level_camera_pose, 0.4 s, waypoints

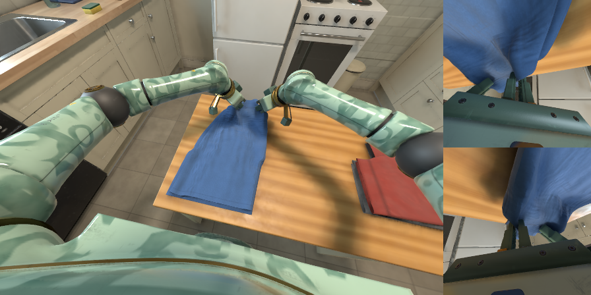R 158 431 466, -29 81 51, -86 2 -51, 7. L 74 432 485, 46 81 36, -58 -3 81, 8. Base. Camera 499, 0 85 53, 100 0 0
R540608366471581551414502449007 L519608371546581536442497581008 B500500500

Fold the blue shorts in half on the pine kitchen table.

R538600359472580553414504449006 L517600365546580538442496581006
